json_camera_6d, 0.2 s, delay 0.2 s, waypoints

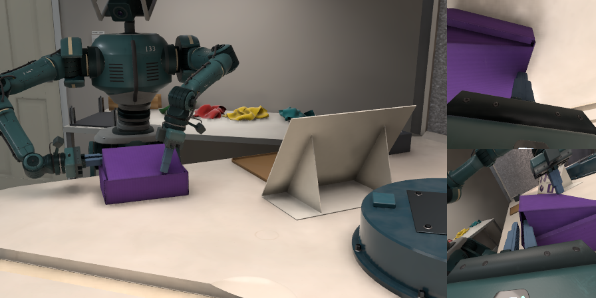R -361 30 1581, 96 -10 27, 29 45 -84, 11. L -171 55 1495, -25 95 16, 30 24 -93, 0. Base. Camera 542, -1 -96 -27
{"right": {"position": [-0.361, 0.030, 1.581], "rotation": [0.041, -0.885, -0.464, 0.287, 0.455, -0.843], "gripper": 0.011}, "left": {"position": [-0.171, 0.055, 1.495], "rotation": [0.921, 0.184, 0.342, 0.296, 0.237, -0.925], "gripper": 0.000}, "base": [0.000, 0.000, 0.000]}

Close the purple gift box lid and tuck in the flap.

{"right": {"position": [-0.393, 0.033, 1.576], "rotation": [-0.033, -0.876, -0.482, 0.172, 0.470, -0.866], "gripper": 0.012}, "left": {"position": [-0.172, 0.066, 1.501], "rotation": [0.923, 0.180, 0.339, 0.290, 0.253, -0.923], "gripper": 0.000}, "base": [0.000, 0.000, 0.000]}
